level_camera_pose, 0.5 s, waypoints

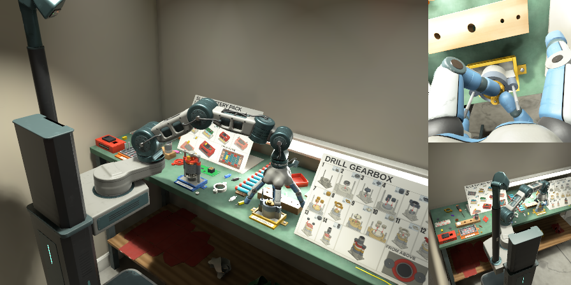R 236 727 1072, 0 100 0, -10 0 -100, 5, tips 0 -12 128, 103 0 153, 0 12 127, -103 0 153. Base. Camera 791, 1 41 91, 100 -1 0
R559682518500600500490500400005t500500500i500500500m500500500r500500500 B500500500

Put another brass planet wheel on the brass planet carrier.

R559682518500600500490500400018t500493500i505500497m500507500r495500497
